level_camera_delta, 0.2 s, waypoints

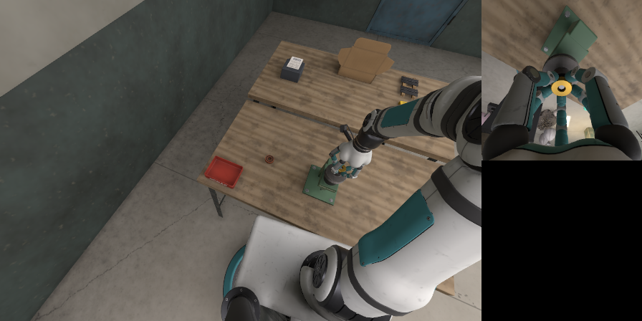R 383 678 356, 0 100 0, 74 0 -67, 29, tips 0 -23 146, 22 -7 146, 14 18 146, -14 18 146, -22 -8 146. Camera 924, 0 87 50, 100 0 0

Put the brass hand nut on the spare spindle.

R500502499500553500485t500507496i489503494m494491495r505491495l511504495
